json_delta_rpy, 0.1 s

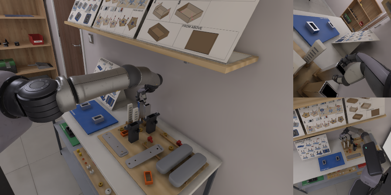R 590 -360 140, 0 1 -100, 66 75 0, 30, tips 12 18 104, 20 61 106, 5 60 105, -8 34 55. Base. Camera -299 -484 655, 88 9 -47, 13 -99 5

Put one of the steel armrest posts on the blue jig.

{"arm": {"grip": 0.35, "thumb": {"thumb_x": -0.3, "thumb_y": 2.2, "thumb_z": 0.4}, "index": {"index_x": 0.0, "index_y": -2.2, "index_z": 0.5}, "middle": {"middle_x": 0.0, "middle_y": -2.1, "middle_z": 0.0}}}
